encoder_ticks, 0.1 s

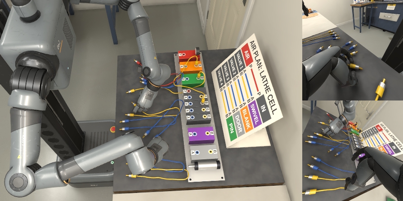R joints -15 60 7 121 84 -68 -39, 435 -348 136, -1 0 -100, 57 82 0, 39, tips 17 9 116, 27 84 117, 6 44 75, -13 40 67. L joints 68 29 -95 90 117 -51 -41, 356 -40 7, -41 20 -89, 26 96 10, 14, tips 17 -25 108, 26 -67 109, 6 -44 75, -13 -41 66. Torso joints 721. Base. Camera 451 -737 1137, -2 54 -84, 100 -4 -5
1878,2736,2133,3423,3007,1274,1605,39,17,9,116,27,84,117,6,44,75,-13,40,67,2821,2383,967,3072,3375,1466,1585,14,17,-25,108,26,-67,109,6,-44,75,-13,-41,66,721,0,0,2048

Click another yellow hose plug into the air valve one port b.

1878,2736,2133,3423,3007,1274,1605,39,17,9,116,27,84,117,6,44,75,-13,40,67,2826,2345,980,3028,3380,1394,1525,14,17,-25,108,26,-67,109,6,-43,74,-13,-41,67,721,0,0,2048
